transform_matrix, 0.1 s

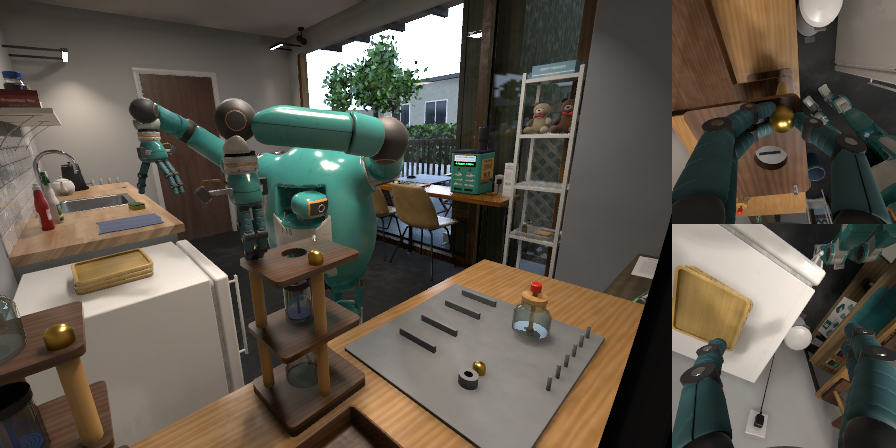R 249 -421 1157, 0 -1 -100, 0 100 -1, 126, tips 0 -75 146, 12 74 147, -12 74 147. L 525 74 1102, 0 -1 -100, -68 -73 1, 17, tips 0 17 145, 12 -17 146, -12 -18 146. Base. Camera 1029 420 1315, -91 -31 -28, -31 95 -5
right matrix: -1.000 0.003 -0.001 0.249 0.003 1.000 -0.005 -0.421 0.001 -0.005 -1.000 1.157; gripper: 0.126; thumb: 0.000 -0.075 0.146; index: 0.012 0.074 0.147; middle: -0.012 0.074 0.147
left matrix: 0.731 -0.682 -0.001 0.525 -0.682 -0.731 -0.007 0.074 0.005 0.006 -1.000 1.102; gripper: 0.017; thumb: 0.000 0.017 0.145; index: 0.012 -0.017 0.146; middle: -0.012 -0.018 0.146
base: 0.000 0.000 0.000

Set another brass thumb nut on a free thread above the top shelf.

right matrix: -1.000 0.003 -0.001 0.249 0.003 1.000 -0.006 -0.421 0.001 -0.006 -1.000 1.157
left matrix: 0.305 -0.952 0.000 0.525 -0.952 -0.305 -0.004 0.077 0.003 0.002 -1.000 1.100; gripper: 0.003; thumb: 0.000 -0.005 0.135; index: 0.012 0.000 0.140; middle: -0.012 -0.001 0.139
